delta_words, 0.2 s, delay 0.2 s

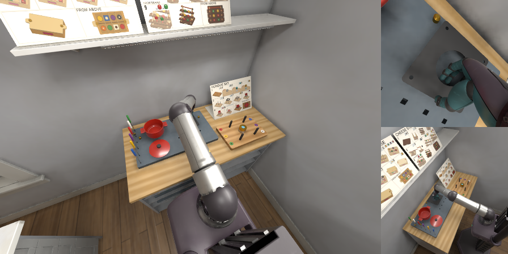R -14 776 698, 20 87 -46, -35 50 80, 36, tips 15 21 125, 23 72 126, 6 73 125, -10 40 66, -21 39 60. Base. Camera 833, 0 76 65, 100 0 0

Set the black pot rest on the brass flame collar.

R right 3 down 4 near 7 tipaway 0 open 1t500500500i500500500m500499500l500500499 B500500500
